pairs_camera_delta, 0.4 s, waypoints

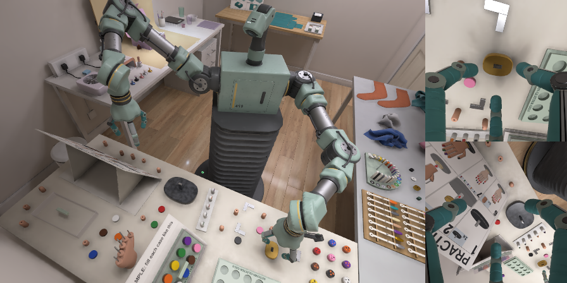R -294 -30 774, -5 68 73, 100 5 3, 88, tips 0 -53 147, 45 26 147, -45 26 147. L 230 356 734, -5 67 74, 32 71 -63, 59, tips 0 39 146, 31 -18 146, -31 -18 146. Base. Camera 844, 6 -68 -73

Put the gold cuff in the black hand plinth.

R: position x=+0 y=+0 z=+0 rotation rx=-0.1 ry=-0.1 rz=+0.0 grip=-7 thumb thumb_x=+0 thumb_y=+2 thumb_z=+0 index index_x=-1 index_y=+0 index_z=-1 middle middle_x=+1 middle_y=+0 middle_z=-1 | L: position x=+2 y=+7 z=+5 rotation rx=-0.2 ry=-1.6 rz=-1.2 grip=+13 thumb thumb_x=+0 thumb_y=+4 thumb_z=+0 index index_x=+7 index_y=-4 index_z=+1 middle middle_x=-7 middle_y=-4 middle_z=+1
